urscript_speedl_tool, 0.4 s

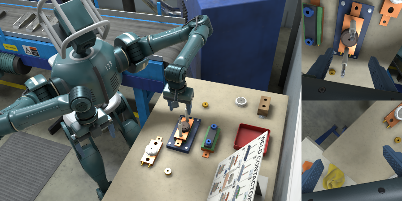R -270 799 645, 0 100 0, 80 0 60, 110. L 21 903 875, 4 99 10, -92 0 39, 65. Base. Camera 1076, -8 69 72, 99 11 0

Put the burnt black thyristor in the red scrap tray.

speedl(in_tool([0.000, 0.000, 0.000, 0.00, 0.00, 0.00]), a=5) # right
rq_move(0) # right
speedl(in_tool([-0.001, -0.014, 0.194, -0.01, -0.01, 0.00]), a=5) # left
rq_move(105) # left
set_base([0.000, 0.000, 0.000])
